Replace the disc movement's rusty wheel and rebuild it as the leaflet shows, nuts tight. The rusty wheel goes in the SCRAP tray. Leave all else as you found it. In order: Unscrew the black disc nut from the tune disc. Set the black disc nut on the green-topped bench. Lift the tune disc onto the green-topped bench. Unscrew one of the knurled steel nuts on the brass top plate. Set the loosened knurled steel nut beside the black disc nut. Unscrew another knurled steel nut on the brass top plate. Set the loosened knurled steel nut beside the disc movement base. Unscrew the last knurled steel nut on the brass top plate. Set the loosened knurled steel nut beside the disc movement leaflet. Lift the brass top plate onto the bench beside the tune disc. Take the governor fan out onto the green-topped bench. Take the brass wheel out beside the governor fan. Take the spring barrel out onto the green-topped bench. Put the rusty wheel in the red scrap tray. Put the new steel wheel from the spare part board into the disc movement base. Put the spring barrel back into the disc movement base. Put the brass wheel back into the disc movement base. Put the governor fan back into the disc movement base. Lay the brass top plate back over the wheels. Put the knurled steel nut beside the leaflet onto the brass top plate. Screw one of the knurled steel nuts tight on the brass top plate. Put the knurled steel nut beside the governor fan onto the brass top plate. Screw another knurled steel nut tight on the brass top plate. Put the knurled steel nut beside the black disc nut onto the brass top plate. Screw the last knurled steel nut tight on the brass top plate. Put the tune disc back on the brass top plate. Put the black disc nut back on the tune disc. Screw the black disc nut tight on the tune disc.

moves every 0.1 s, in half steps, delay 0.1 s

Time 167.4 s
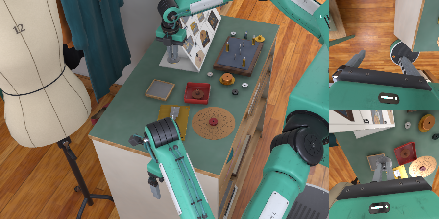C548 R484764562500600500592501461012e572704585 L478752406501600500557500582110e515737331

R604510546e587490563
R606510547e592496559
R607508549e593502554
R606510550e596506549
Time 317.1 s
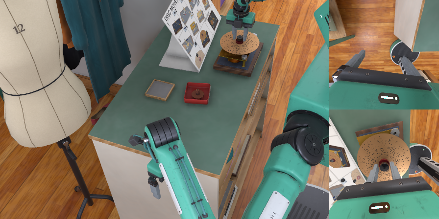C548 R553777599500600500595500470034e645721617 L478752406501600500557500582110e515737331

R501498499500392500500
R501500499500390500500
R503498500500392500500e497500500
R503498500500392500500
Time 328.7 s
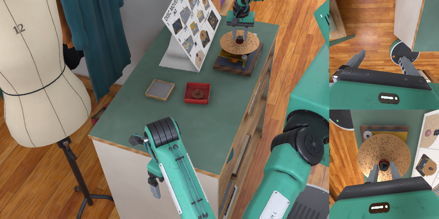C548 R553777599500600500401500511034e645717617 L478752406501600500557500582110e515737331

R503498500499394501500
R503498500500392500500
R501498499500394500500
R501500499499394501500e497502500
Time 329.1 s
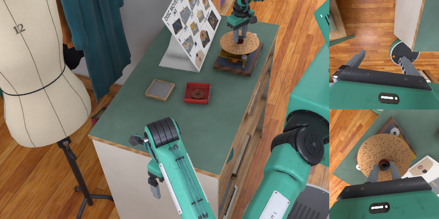C548 R553777599501600500424500434034e645718617 L478752406501600500557500582110e515737331

R503498500499394501500
R503498500499394501500
R503500500500394500500
R503498500500394500500e494500500
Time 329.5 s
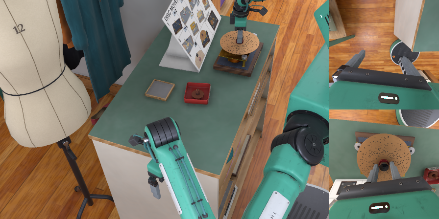C548 R553777599500600500496500400034e645719617 L478752406501600500557500582110e515737331

R501498499499394501500
R501498499499394501500
R503500500500392500500e494502500
R503500500500392500500
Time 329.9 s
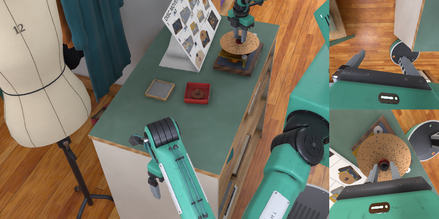C548 R553777599500600500570500428034e645720617 L478752406501600500557500582110e515737331

R503498500499394501500
R503498500499396501500
R503498500500394500500e494500500
R501500499500400500500
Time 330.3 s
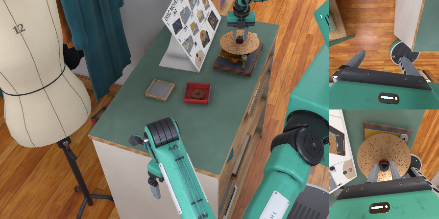C548 R553777599500600500600500501034e645721617 L478752406501600500557500582110e515737331

R500498500500438500500
hold
R503498500
R503500500500500500466
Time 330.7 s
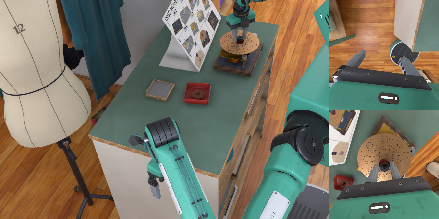C548 R553777599500600500592500538034e645721617 L478752406501600500557500582110e515737331

hold
hold
hold
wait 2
R501498499500544500500
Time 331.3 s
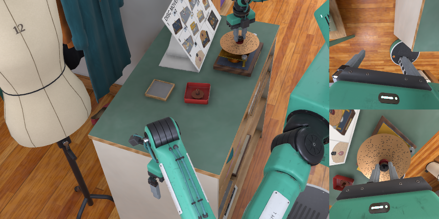C548 R553777599500600500592500538025e645721617 L478752406501600500557500582110e515737331

R501498499500586500500e500494500
R501498499500598500500
R501498499500600500500
R501498499500598500500e496492499
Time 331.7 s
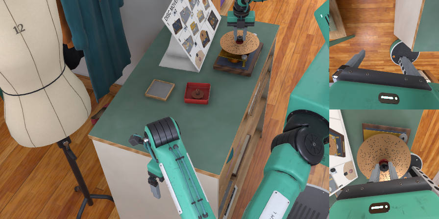C548 R553777599500600500598500479025e645721617 L478752406501600500557500582110e515737331

R501498499500598500500
R501498499500598500500
R500498500501598499500
R500498500501600499500
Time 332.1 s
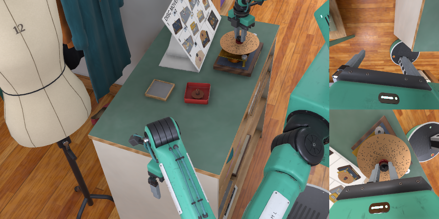C548 R553777599500600500556500417025e645720617 L478752406501600500557500582110e515737331

R500498500500598500500e493492499
R500498500500598500500
R500498500501600501500
R500498500501600501500
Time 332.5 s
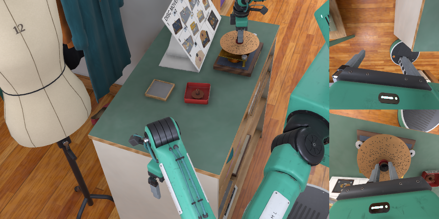C548 R553777599500600500485500401025e645719617 L478752406501600500557500582110e515737331

R500498500501600499500e497494500
R499498501501598499500
R499498501503600500500e493490499
R500498503503600500500
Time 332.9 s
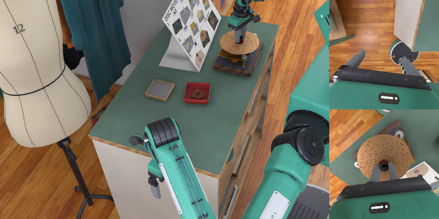C548 R553778599500600499421499439025e645719617 L478752406501600500557500582110e515737331

R500498503501600499500
R500498503501602499500
R501500501501600499500e493490499
R501500501501596499500
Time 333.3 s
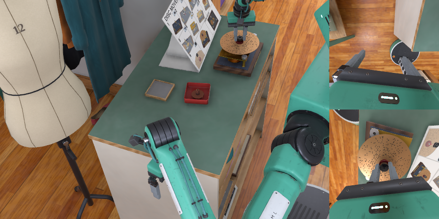C548 R553778599499600499400499509025e645718617 L478752406501600500557500582110e515737331

R501500501501588499500
R501498501501574499500
R501498501500562500500
R500498500500546500500
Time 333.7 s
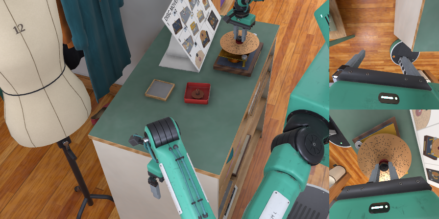C548 R553778599500600500423500564026e645717616 L478752406501600500557500582110e515737331

R500498500500534500500
R500498500500520500500
hold
hold
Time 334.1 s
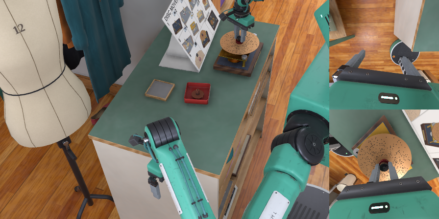C548 R553778599500600500437500578025e645717616 L478752406501600500557500582110e515737331

R501498501500502500510
R501498501500502500509
hold
hold
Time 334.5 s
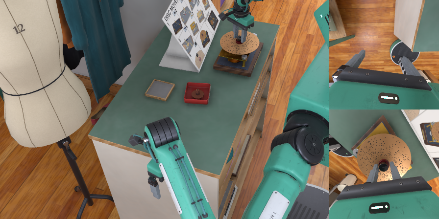C548 R553777599500600500438500578034e645717616 L478752406501600500557500582110e515737331

hold
R503486500e499490499
R503472500e500484497
R503450497e503482497
R506430494e504478496
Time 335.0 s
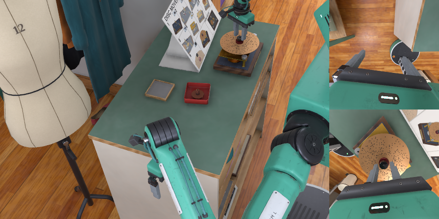C548 R553774599500600500438500578034e645715616 L478752406501600500557500582110e515737331

R514416489e509472494
R521416482
R528420475
R534432472
